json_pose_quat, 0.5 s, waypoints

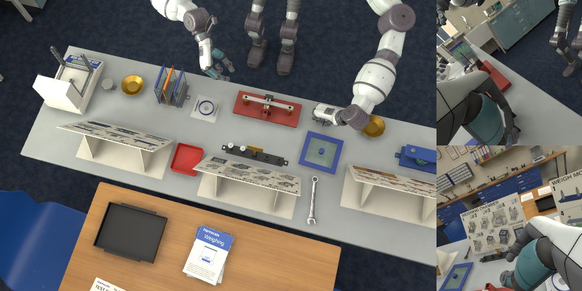R 744 -50 266, 9 79 -60, 98 -18 -9, 9, tips 21 37 153, 23 79 155, 9 54 92. L 746 377 31, -1 -4 -100, 25 97 -4, 15, tips 21 -33 152, 23 -83 154, 9 -54 82. Base. Camera 1622 269 1933, -32 -15 -94, -28 96 -6
{"right": {"position": [0.744, -0.050, 0.266], "rotation": [0.316, -0.701, -0.557, -0.315], "gripper": 0.009, "thumb": [0.021, 0.037, 0.153], "index": [0.023, 0.079, 0.155], "middle": [0.009, 0.054, 0.092]}, "left": {"position": [0.746, 0.377, 0.031], "rotation": [0.001, -0.128, -0.992, 0.019], "gripper": 0.015, "thumb": [0.021, -0.033, 0.152], "index": [0.023, -0.083, 0.154], "middle": [0.009, -0.054, 0.082]}, "base": [0.000, 0.000, 0.000]}

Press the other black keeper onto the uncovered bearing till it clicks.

{"right": {"position": [0.745, -0.050, 0.266], "thumb": [0.022, 0.038, 0.153], "index": [0.024, 0.078, 0.155], "middle": [0.009, 0.054, 0.093]}, "left": {"position": [0.748, 0.354, 0.108], "rotation": [0.001, -0.111, -0.994, 0.019], "gripper": 0.001, "thumb": [0.024, -0.059, 0.144], "index": [0.027, -0.058, 0.146], "middle": [0.009, -0.056, 0.079]}}
